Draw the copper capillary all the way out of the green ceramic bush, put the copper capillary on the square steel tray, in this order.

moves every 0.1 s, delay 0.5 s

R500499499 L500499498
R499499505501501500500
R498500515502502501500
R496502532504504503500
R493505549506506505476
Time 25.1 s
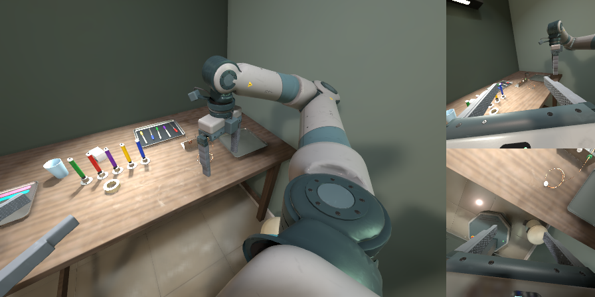C539 R500594355500600500564500577128e575554381 L417572300535507594594500465128e406645209

R491509563509509507500
R490513571512512509477
R490518575514514510500
R491521576516515511477
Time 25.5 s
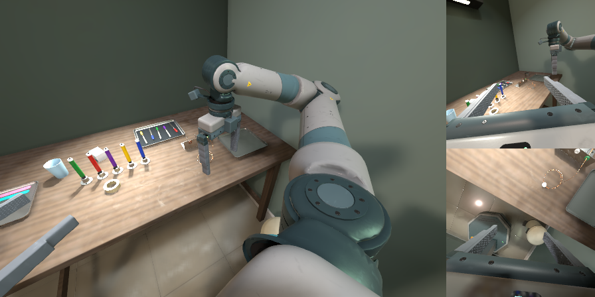C539 R499594357500600501565500576128e576554381 L417572300535507594594500465128e406645209

R491525575517515512500
R491527574517515512477
R491531572517515512500
R491534570516514512500
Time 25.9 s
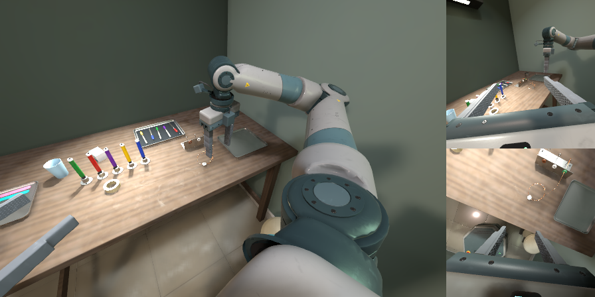C539 R496598377493599510572498569081e581555378 L417572300535507594594500465128e406645209

R490539566515513511500
R489542561513511509500
R490541549510508507500
R491535536
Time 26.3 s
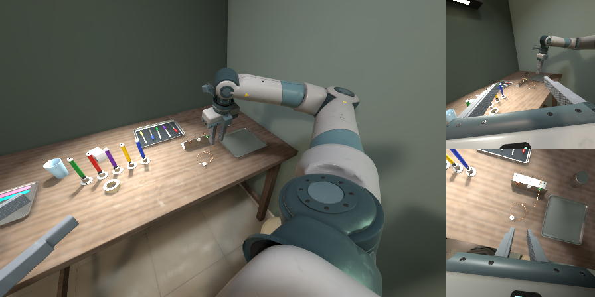C539 R494606400485595527583497556035e587556375 L417572300535507594594500465128e406645209

R494525522
hold
R498505504501501501500
hold
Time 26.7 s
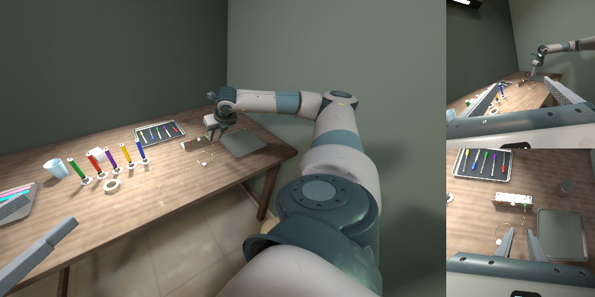C539 R491619421480588543590499544035e588558375 L417572300535507594594500465128e406645209

hold
hold
hold
hold
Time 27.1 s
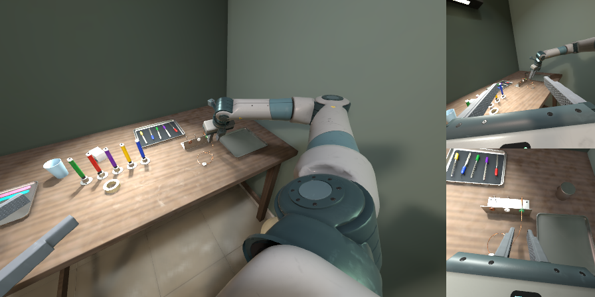C540 R487628425479586547591500541035e583563371 L415573297535507593594500465128e403646205

R500497497
hold
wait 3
R499504502500500500497
R497510505500500500488
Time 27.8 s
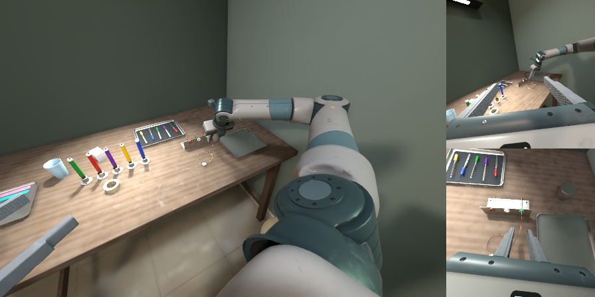C539 R489627429479585547591500541035e585562376 L417572300535507594594500465128e406645208

R495518510
R494523512500500500494e489507505
R494523512
R495519511501500500500
R497512507
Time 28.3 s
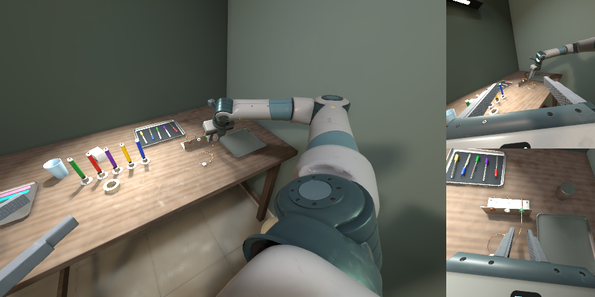C539 R489627429479585548591500541034e585562376 L417572300535507594594500465128e406645208

hold
hold
R500499499500500500484
hold
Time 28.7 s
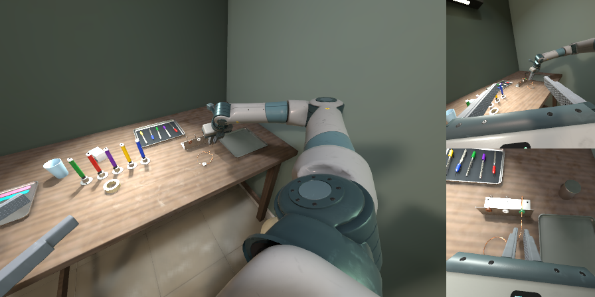C539 R487634433479586547591500541017e582564377 L417572300535507594594500465128e406645208

hold
hold
hold
hold
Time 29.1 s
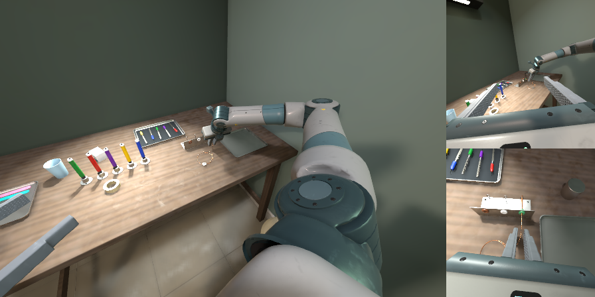C540 R485638431479585548592500540017e579566373 L415573297535507593594500465128e403646205

R503498494
R506498489
R510498482
R512498478
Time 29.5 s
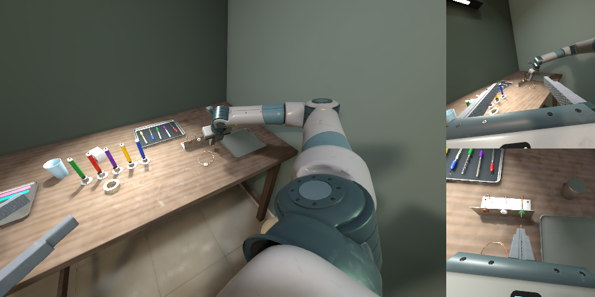C540 R485638431479585548592500540000e579566373 L415573297535507593594500465128e403646205

R514499475
R515499473
R517499471
R518498470
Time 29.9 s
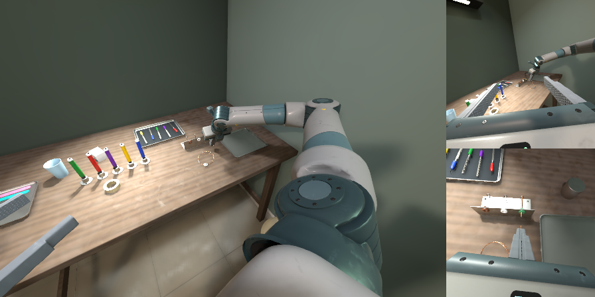C540 R486638430479585548592500540000e580566373 L415573297535507593594500465128e403646205

R518494469
R516487471
R512476479
R507468487
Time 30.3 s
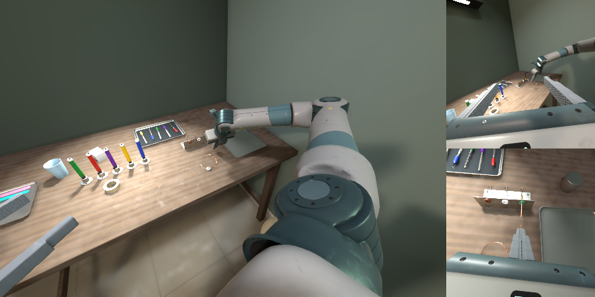C539 R491637427479585548591500541000e586563375 L417572300535507594594500465128e406645208

R503468494
R500473497
R500482499
hold
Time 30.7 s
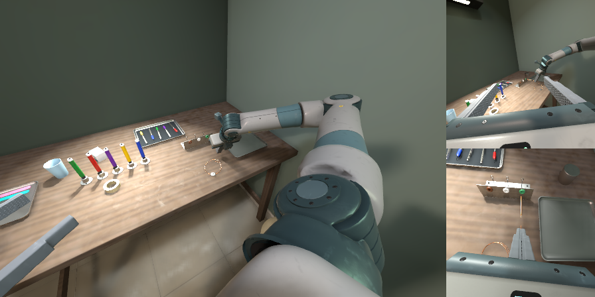C539 R496636418479585548591500541000e592559372 L417572300535507594594500465128e406645208

hold
hold
hold
R505497503500502500500
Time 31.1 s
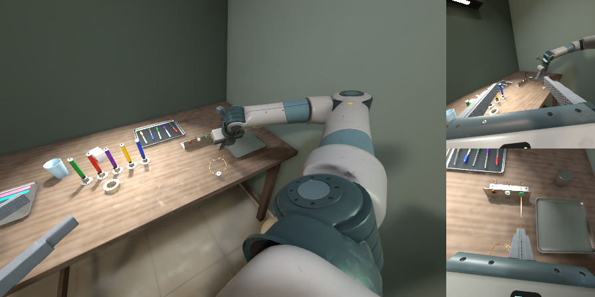C539 R498627415479585548591500541000e595556370 L417572300535507594594500465128e406645209

R510496509500503500500
R520493517500507500500
R528492524501510500500
R535491531501514500500
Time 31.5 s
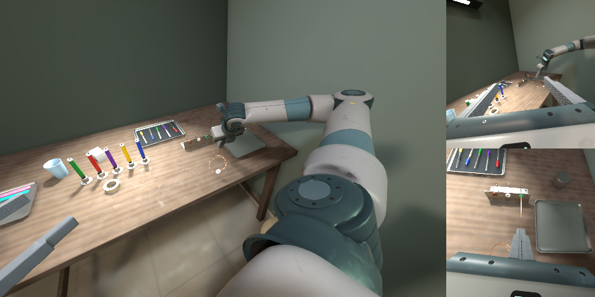C539 R498624415479585547591500541000e595556370 L417572300535507594594500465128e406645209

R540492536501517500500
R543493538500519500500
R544495539500520500500
R545497539500520500500
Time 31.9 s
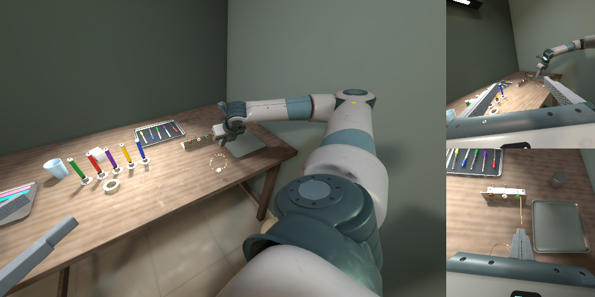C539 R500624417480586548592500538000e596555369 L417572300535507594594500465128e406645209

R544499539501519500500
R542503537501516500500
R538507534501512500500
R531514527500508500500
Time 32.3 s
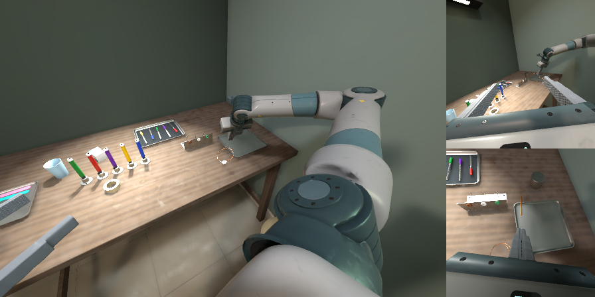C539 R512622428488585551598500522000e600552367 L417572300535507594594500465128e406645209

R524519520
R517522511498502500500
R514523505497500500500
R512521501494500500500
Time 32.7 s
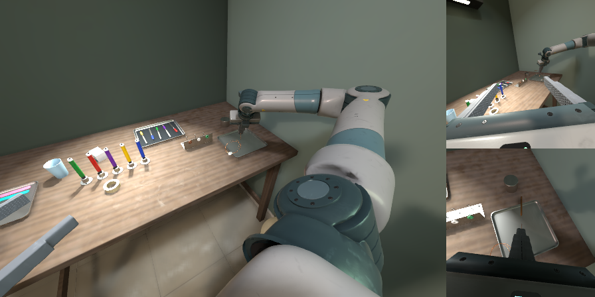C539 R526622440499585552600500502000e601551366 L417572300535507594594500465128e406645208

R510519500493500500500
R508518499492500500500
R507517499492500500500
R506516499494500500500
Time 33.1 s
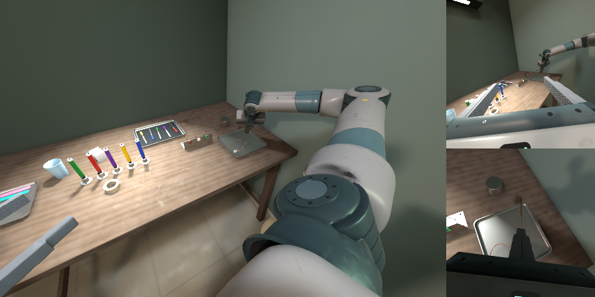C539 R535627448503586551600500495000e601551366 L417572300535507594594500465128e406645208

R506514499495500500500
R504509499
hold
hold
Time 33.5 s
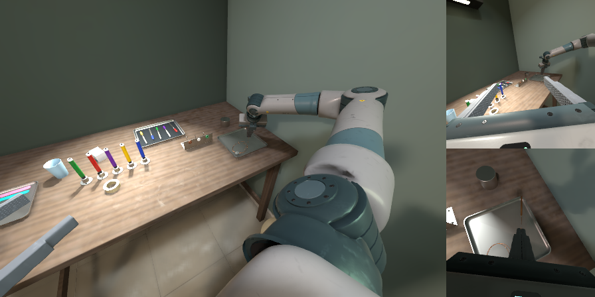C539 R538634449503589545600500495000e600552366 L417572300535507594594500465128e405645208

hold
hold
R500499499500500500522
hold
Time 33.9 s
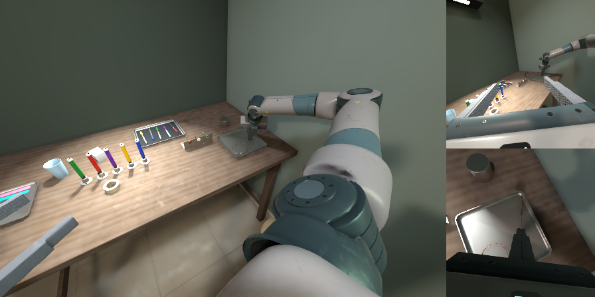C539 R540640449502592539600500495000e599554367 L417572300535507594594500465128e406645208

hold
hold
R500494497
R500486496
R500472492500500500514
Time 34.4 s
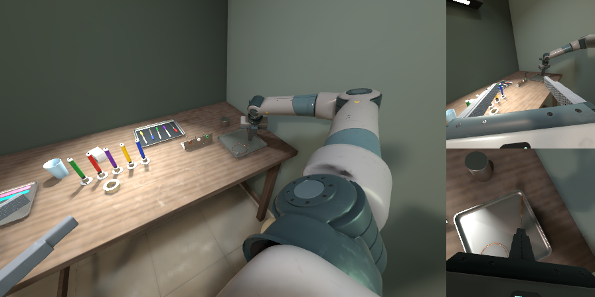C539 R540640449502592539600500495005e599554367 L417572300535507594594500465128e406645208

R500458487
R500448481500500500520e514488490
R500443477e515490488
R499448477
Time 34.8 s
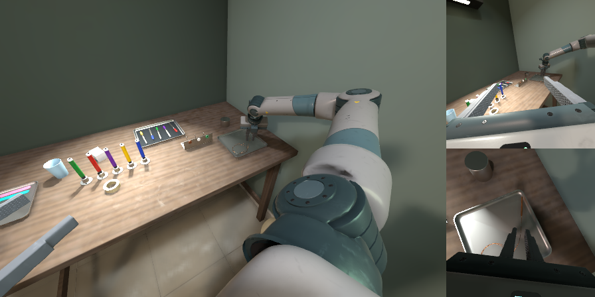C539 R540640449502592539600500495022e599554367 L417572300535507594594500465128e406645208

R499457479
R499470485
hold
R500492495
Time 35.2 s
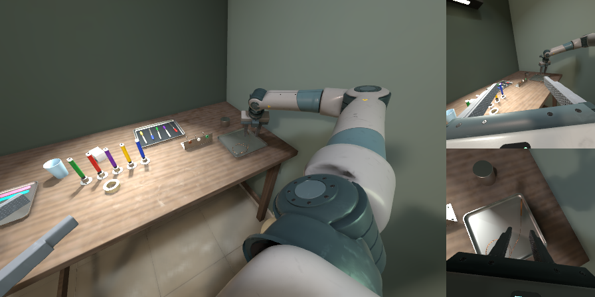C540 R539631442503592539600500494050e600552360 L415573297535507593594500465128e402646205

hold
hold
hold
R500498499
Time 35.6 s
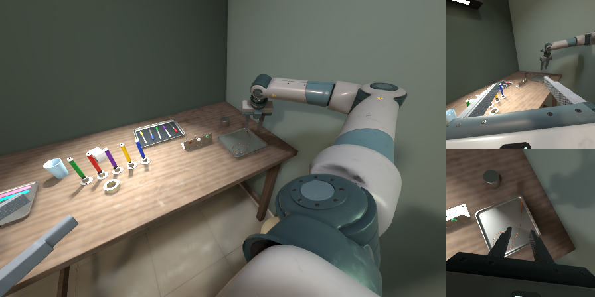C539 R538616434502592539600500496050e605549357 L417573294534507594594500466128e406647202

hold
hold
hold
hold
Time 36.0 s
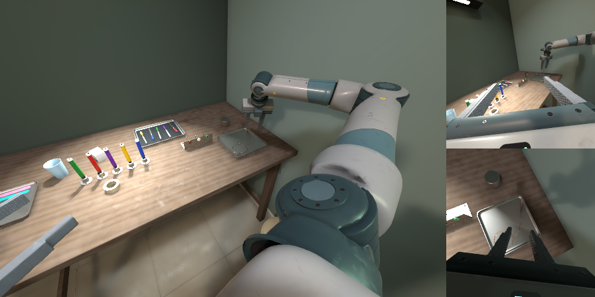C539 R538615433502592539600500496050e605549357 L417573294534507594594500466128e406647202

hold
hold
hold
hold
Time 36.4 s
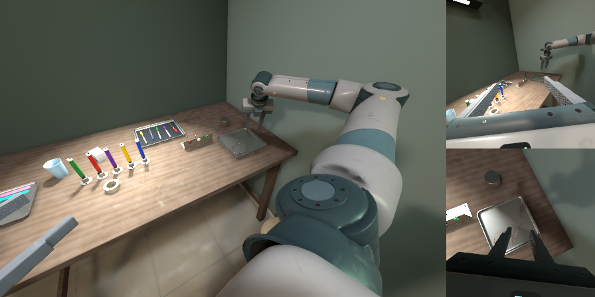C539 R538615433502592539600500496050e605549357 L417573294534507594594500466128e406647202

hold
hold
hold
hold
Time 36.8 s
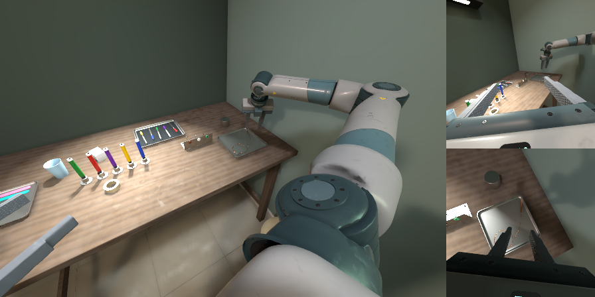C539 R538615433502592539600500496050e605549357 L417573294534507594594500466128e406647202

done
